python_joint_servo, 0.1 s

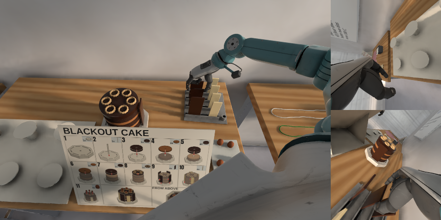R joints 52 70 -65 81 112 -51 -60, 459 -410 989, 0 0 -100, 60 80 0, 38, tips 15 10 124, 15 83 125, 6 43 74. L joints 55 59 -63 111 25 -94 50, 472 409 1052, -14 48 -87, -97 -26 1, 21, tips 15 -22 124, 16 -72 126, 6 -43 74. Torso joints 435. Base. Head -31 52. Camera 97 -38 1484, 53 -31 -79, -51 -86 0
right.servo_j([0.912, 1.228, -1.134, 1.409, 1.954, -0.897, -1.040])
right.gripper.move(0.038)
right.move_thumb(0.015, 0.010, 0.124)
right.move_index(0.015, 0.083, 0.125)
right.move_middle(0.006, 0.043, 0.074)
left.servo_j([0.960, 1.033, -1.102, 1.932, 0.433, -1.648, 0.868])
left.gripper.move(0.021)
left.move_thumb(0.015, -0.022, 0.124)
left.move_index(0.016, -0.072, 0.126)
left.move_middle(0.006, -0.043, 0.074)
torso.move(0.435)
base.move(0.000, 0.000, 0.000)
head.move(-0.533, 0.909)

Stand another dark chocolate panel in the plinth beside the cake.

right.gripper.move(0.032)
right.move_thumb(0.015, 0.014, 0.124)
right.move_index(0.015, 0.078, 0.125)
right.move_middle(0.007, 0.043, 0.074)
left.move_index(0.016, -0.071, 0.126)
left.move_middle(0.006, -0.044, 0.074)
